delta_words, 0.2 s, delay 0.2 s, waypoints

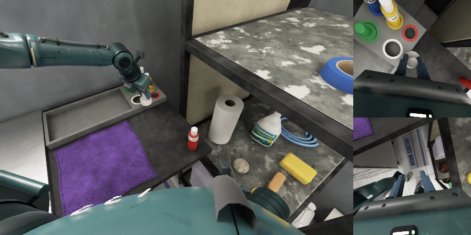R 87 504 127, -31 90 30, 86 13 50, 42. L -129 427 512, 18 94 29, 85 0 -53, 23. Base. Head 15 48. Camera 1423, 0 74 67, 100 0 0

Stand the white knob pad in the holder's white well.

R right 0 tipaway 0 L left 37 up 1 away 28 cw 3 close 4 B500500500
